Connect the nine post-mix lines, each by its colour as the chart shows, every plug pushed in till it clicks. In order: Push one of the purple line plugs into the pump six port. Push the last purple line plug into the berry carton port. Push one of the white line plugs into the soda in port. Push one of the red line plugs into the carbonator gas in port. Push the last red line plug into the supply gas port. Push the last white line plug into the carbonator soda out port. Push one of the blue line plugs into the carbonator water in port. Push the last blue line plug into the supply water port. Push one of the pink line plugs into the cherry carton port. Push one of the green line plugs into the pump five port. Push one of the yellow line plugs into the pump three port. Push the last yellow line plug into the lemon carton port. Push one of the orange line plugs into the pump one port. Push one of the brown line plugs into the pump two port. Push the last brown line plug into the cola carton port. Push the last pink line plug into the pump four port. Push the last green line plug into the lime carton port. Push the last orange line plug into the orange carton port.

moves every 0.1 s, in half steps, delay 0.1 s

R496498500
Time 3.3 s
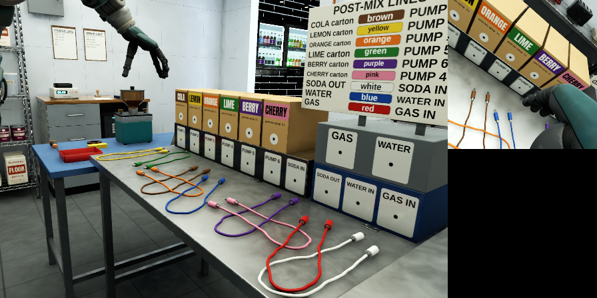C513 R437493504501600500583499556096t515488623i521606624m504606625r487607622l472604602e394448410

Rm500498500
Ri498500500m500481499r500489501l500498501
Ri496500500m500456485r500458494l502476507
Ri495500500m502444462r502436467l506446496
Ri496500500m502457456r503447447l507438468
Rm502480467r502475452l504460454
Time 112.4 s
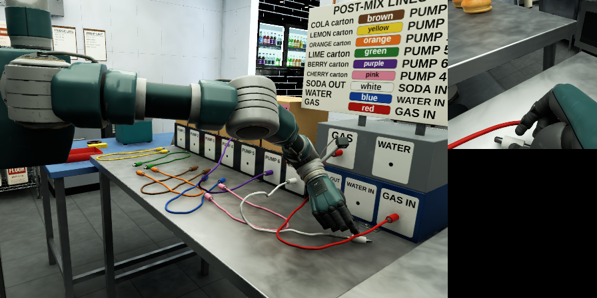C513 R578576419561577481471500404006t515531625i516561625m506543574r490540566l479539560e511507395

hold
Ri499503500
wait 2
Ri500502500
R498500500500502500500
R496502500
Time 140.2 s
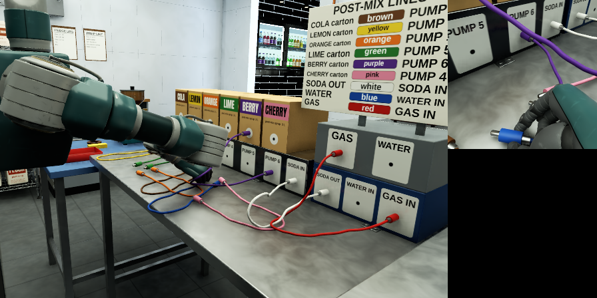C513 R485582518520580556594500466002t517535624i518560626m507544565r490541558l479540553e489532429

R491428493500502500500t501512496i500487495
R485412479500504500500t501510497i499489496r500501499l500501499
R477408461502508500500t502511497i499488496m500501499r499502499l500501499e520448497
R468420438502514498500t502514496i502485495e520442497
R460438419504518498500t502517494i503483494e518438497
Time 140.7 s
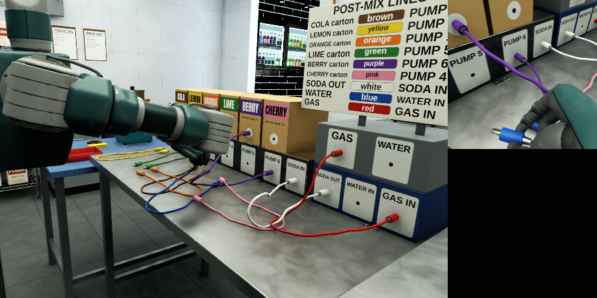C513 R482563514522580556593500463004t517534624i515560625m507545563r490542556l478541551e492522429

R459454405504520498500t501520493i503481493e518410497
R467462398502522498500t502522491i504478491
R489470393500522498500t502524490i505476490
R510480389500522498500e516398469
R535488391500518500500i502475489e522408448
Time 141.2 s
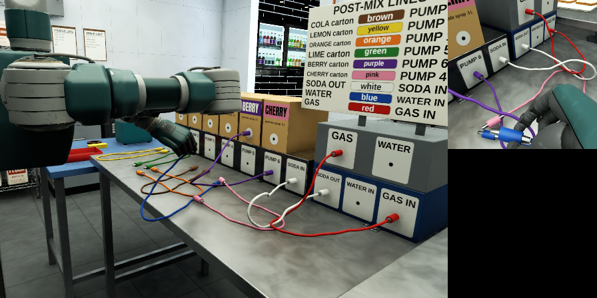C513 R475551490533577555586500448003t518535624i518560626m507545562r490543556l478542551e497500427

R549496398498516500500e522412438
R562504404496512500500e519412429
R568508409496510500500e520430418
R570508411498510502500e518442413
R572510413498510502500e518456409
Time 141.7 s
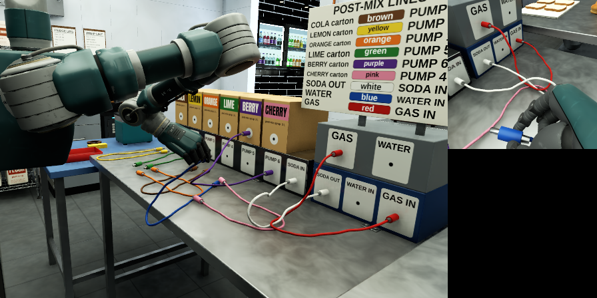C513 R488550464540577550579500438003t519535624i519561626m507545562r490543556l478542551e502477411

R570508415498510500500e521472400
R570510415498508502500e522498386
R570510417498508502500t500519493i500479491e520512378
R570508417498508500500t499511497i498486495
R573508421498508500500t499509497i499488495e502516378
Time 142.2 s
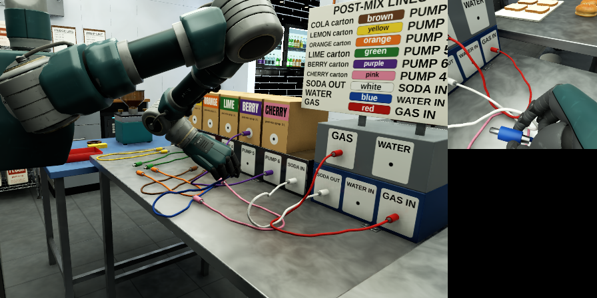C513 R508553441542578547574501432003t519535624i519561626m507545562r490543556l478542551e507472383

R577510427498510500500t499510497i501488496e499542370
R588516444498510500500i502489496e498568380
R598522461498510500500t499512496e496570408
R603524487498508500500e499546454
R603526511500508500500t499515495i502486495e506524500
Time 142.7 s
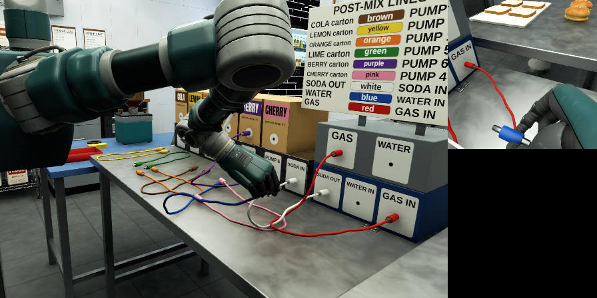C513 R531557424545579542568500426004t518534624i516560625m507545562r490543556l478542551e507484353

R600526531500508498500t499517494i503483494e513512537
R599526543500508498500t499519493i503481493
R598526549500508500500t500522492i504478491
R596526554500508500500t500524491i504476490
R590526552500506500500t500524490
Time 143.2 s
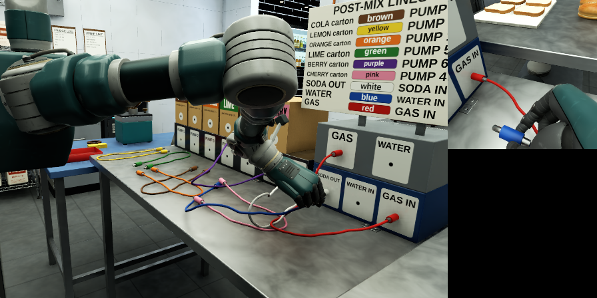C513 R558564430547580538562500422003t518534624i516560625m507545562r490543556l478542551e510489361

R584524548500506500500i504475489
R567518539
R550514533500504500500
R528506522t504524490
R509500513
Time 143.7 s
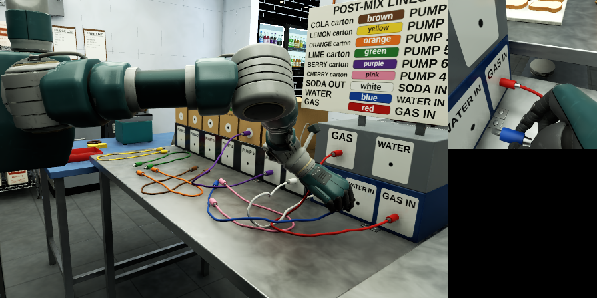C513 R579571439549580535558500419003t516535624i515560625m507545562r490543556l478542551e512496376

Rt503523491i504476490
Rt501516495i503483494
Rt500510497i501489496
Ri497488496
hold
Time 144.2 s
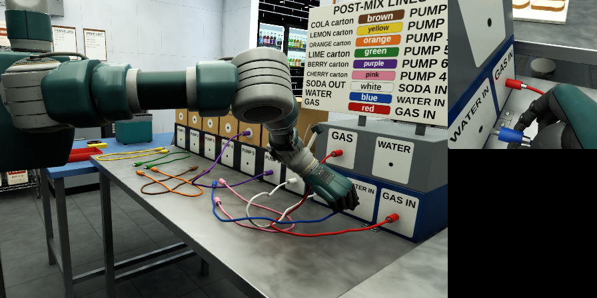C513 R581571441549580535558500418004t517534624i517560625m507545562r490543556l478542551e512496378

R496498502
hold
hold
hold
hold
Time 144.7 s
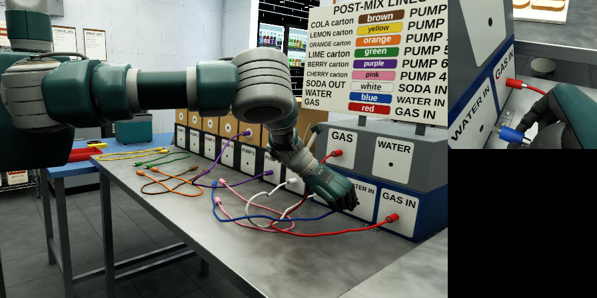C513 R580571441549580535558500418004t517534624i515561626m507545562r490543556l478542551e513496378

hold
hold
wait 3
R504500506498498502500
R509500509496496506500
R509502511495496508500
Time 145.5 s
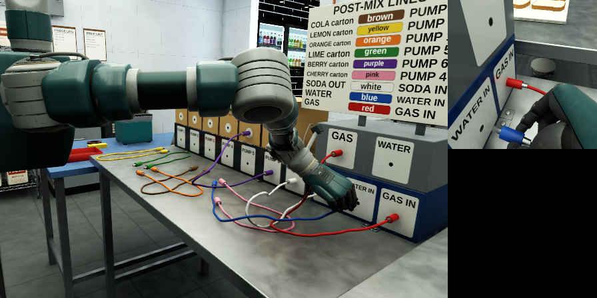C513 R581571441548580535558500419004t517534624i515561626m507545562r490543556l478542551e513497379

R507500508494496506500
R507500508
R506498506
R504498506
R504496506
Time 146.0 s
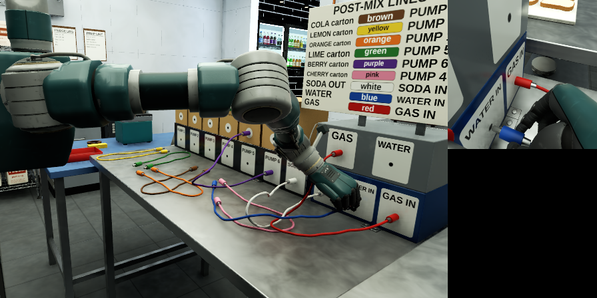C513 R583572443544584533560500420004t517534624i515561626m507545562r490543556l478542551e512497382

R504498506e499498512
R504498506
hold
Rt500513496i503485495
Rt500516495i503483494
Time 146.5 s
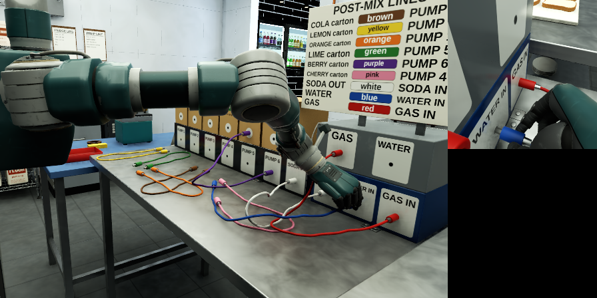C513 R585571444544584533560500420004t517534624i515561626m507545562r490543556l478542551e512497384

Rt501518493i504480492
Rt501520493i504478491
Rt502522491i504475489
Rt502523491
Ri502474488
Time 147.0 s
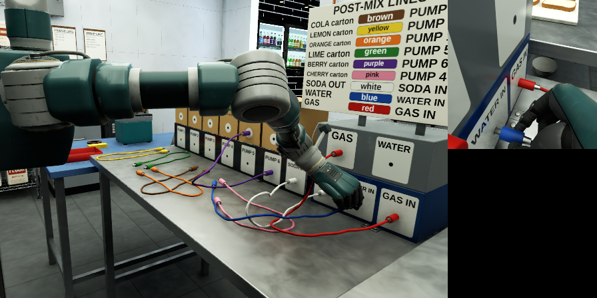C513 R585571444544584533560500420003t517535624i518561626m507545562r490543556l478542551e512497384

hold
hold
hold
R500498506t503528488i504470486
R501498508t505538480i507461477m500500501
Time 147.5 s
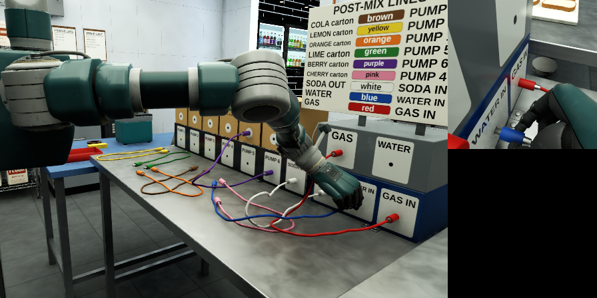C513 R585571444544584533560500420003t516535624i517560626m507545562r490543556l478542551e512497384

R503498512500502500500t506539478i508460475
R503498514500504500500t506540478i509459475
R503498516500506500500
R503496516500506500500
R503498520502506498500
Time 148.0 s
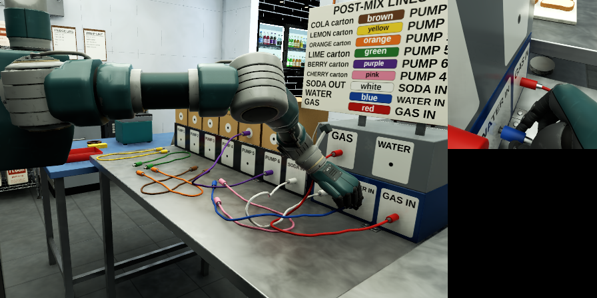C513 R586572446544584531557500418002t516536624i515561625m507545563r490543556l478542551e512498387

R505498520502506498500t506537479i510457473m500500499
R505496518
Rt507535481
hold
hold
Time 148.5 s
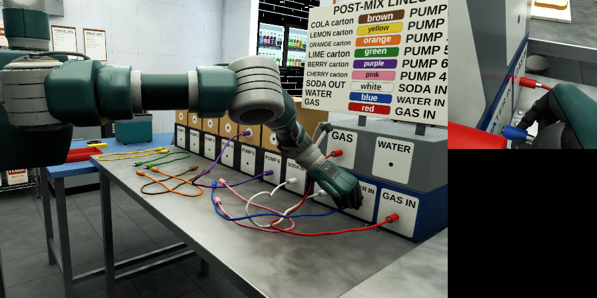C513 R586572447546584529553500415000t514539622i515564626m507545562r490543556l478542551e512499390

hold
Rt508532482i511453472
Rt506535479i510455474
R507496510
R509496507
R509496507
hold
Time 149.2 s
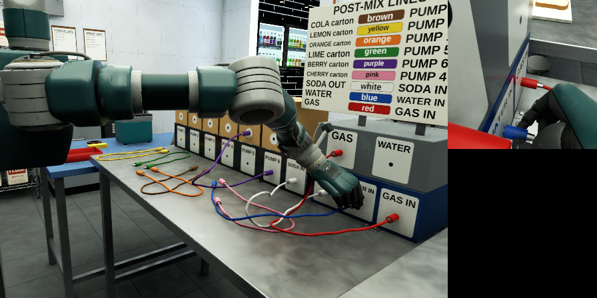C513 R586571447546584530554500416000t514541622i515565626m507545562r490543556l478542551e512499390

hold
R500496504t505525487i507466485
R496496500t501508497i501489497
Rt500499500i500501500
R492494501i500502500
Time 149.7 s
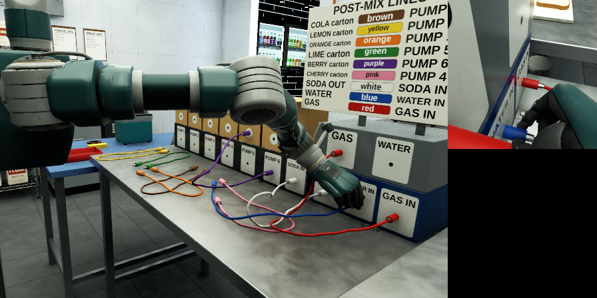C513 R587571447546583530554501416001t514539622i515565626m507545562r490543556l478542551e512499390

R477480490t500499500i500502500
R460464475t500498500i500501500
R439452460t500492500i500503499m500499502r500499502l500499501
R425448453t500490501i500502499m500498507r500498504l501498504
R420450451t501491502i500499500m500499508r501497505l501497504
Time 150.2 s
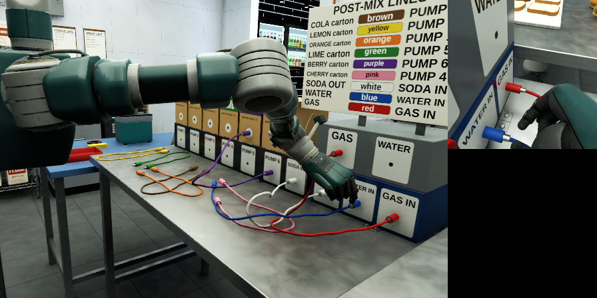C513 R578564441546583531554501416007t514535622i515569626m507545563r490543556l478541551e512493381

R425456455i500496500m499500510r500498509l501498508
R439468464t501504500i501494499m499500506r500499506l501499505
R454476475t500499501i500498500m500500502
R475488488t500499500m500500501r500500502l500500501
R490494497r500500501
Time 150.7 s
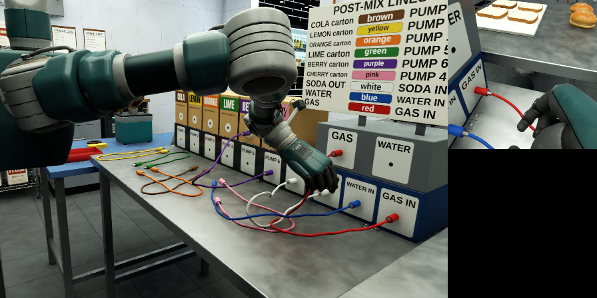C513 R563555432546583531554501416009t515531624i515566625m506543573r490540565l479539559e510485366

hold
hold
B497497500
B490487500
B482475500
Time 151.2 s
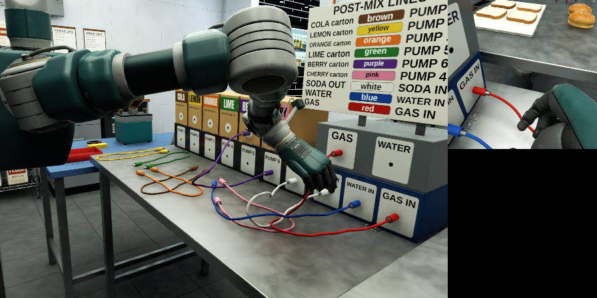C513 R562555431546584530554501416013t515528624i515567626m506543574r490540566l478539559e510484365

B477468499
R498500494500500500500 B478470499
B485480499
R497500510
hold
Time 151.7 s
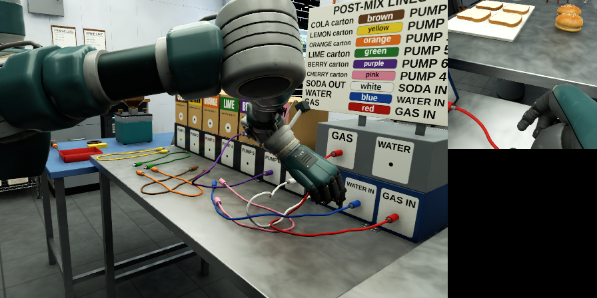C513 R560555413546584530554501416013t515528624i515567626m506543574r490540566l478539559e508485348

hold
hold
hold
hold
hold
